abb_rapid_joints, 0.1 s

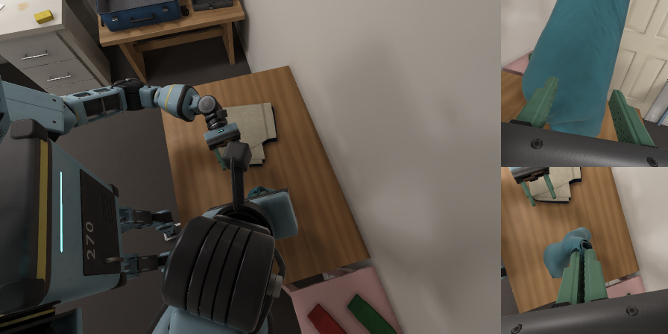R joints 116 27 -59 80 97 -101 -30, 500 -115 1381, 30 39 -87, 95 -8 30, 3. L joints 48 40 -43 94 129 -50 -75, 486 89 1064, 13 -99 -9, -99 -13 -1, 59. Torso joints 511. Base. Camera 460 -191 1763, 10 33 -94, 96 -28 0
T_ROB_R: MoveAbsJ [116.4,27.3,-58.7,79.7,96.8,-101.2,-29.8], vmax, fine, tool0;
T_ROB_R: g_MoveTo 3.5;
T_ROB_L: MoveAbsJ [47.7,40.0,-43.4,93.5,129.4,-49.7,-75.0], vmax, fine, tool0;
T_ROB_L: g_MoveTo 59.5;
Set_torso [510.7];
Set_base [0.0,0.0,0.0];

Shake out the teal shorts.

T_ROB_R: MoveAbsJ [118.2,26.5,-58.8,79.2,94.9,-101.9,-36.1], vmax, fine, tool0;
T_ROB_R: g_MoveTo 5.1;
T_ROB_L: MoveAbsJ [47.8,40.6,-43.1,94.3,129.5,-49.6,-74.4], vmax, fine, tool0;
